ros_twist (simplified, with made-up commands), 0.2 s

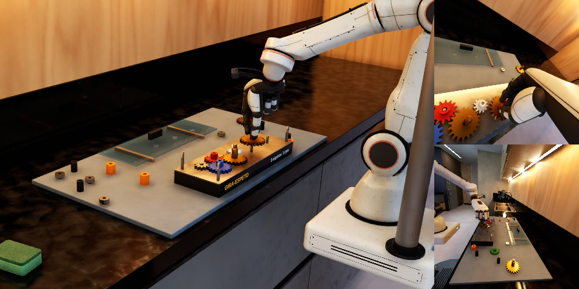R 476 -47 126, 0 -1 -100, 68 -73 1, 6, tips 21 52 176, 34 80 178, 8 80 178, -15 61 80, -31 59 72. Base. Camera -362 1471 736, 50 -79 -36, -83 -55 5

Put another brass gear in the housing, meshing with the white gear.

twist: {linear: {x: 0.000, y: 0.002, z: -0.008}, angular: {x: -0.02, y: -0.04, z: 0.06}}
gripper: {position: 0.000}
thumb: {thumb_x: 0.000, thumb_y: 0.000, thumb_z: 0.000}
index: {index_x: 0.000, index_y: 0.000, index_z: 0.000}
middle: {middle_x: 0.000, middle_y: 0.000, middle_z: 0.000}
ring: {ring_x: 0.000, ring_y: 0.000, ring_z: 0.000}
little: {little_x: 0.000, little_y: 0.000, little_z: 0.000}
cmd_vel: {linear: {x: 0.000, y: 0.000}, angular: {z: 0.00}}
